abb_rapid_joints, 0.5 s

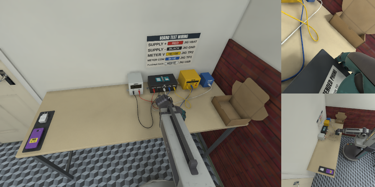R joints -5 78 22 -37 -77 92, 572 -65 58, -1 1 -100, 19 -98 -2, 93, tips 15 -31 110, 21 124 107, 4 121 114, -13 122 109, -28 108 94. Torso joints 688. Base. Head 0 46. Camera 34 168 849, 69 0 -72, 0 -100 0
MoveAbsJ [-4.6,77.6,22.5,-37.1,-76.8,92.3], vmax, fine, tool0;
g_MoveTo 93.1;
Set_thumb [14.9,-30.9,110.1];
Set_index [21.0,123.6,107.1];
Set_middle [3.7,121.1,113.8];
Set_ring [-12.8,122.5,108.8];
Set_little [-28.4,108.0,94.0];
Set_torso [687.8];
Set_base [0.0,0.0,0.0];
Set_head [0.0,46.1];

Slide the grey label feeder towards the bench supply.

MoveAbsJ [-13.8,77.5,26.9,-36.0,-82.2,99.9], vmax, fine, tool0;
Set_thumb [14.7,-30.3,109.9];
Set_index [21.5,111.6,113.8];
Set_middle [4.1,114.0,116.4];
Set_ring [-12.4,118.6,111.0];
Set_little [-28.6,106.3,94.9];
Set_base [0.0,0.1,0.0];
Set_head [-0.1,46.1];
